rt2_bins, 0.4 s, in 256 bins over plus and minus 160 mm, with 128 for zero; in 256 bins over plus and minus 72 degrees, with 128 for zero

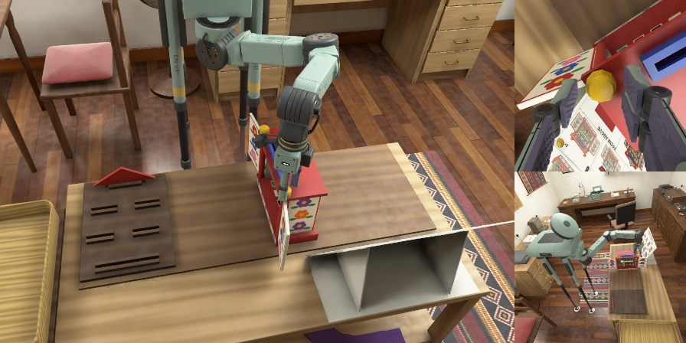R 780 109 988, 0 1 -100, -87 48 0, 42. Base. Camera 1439 -100 1782, -66 14 -74, 15 99 5

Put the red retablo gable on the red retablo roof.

0 112 102 142 128 128 133 166 128 128 128
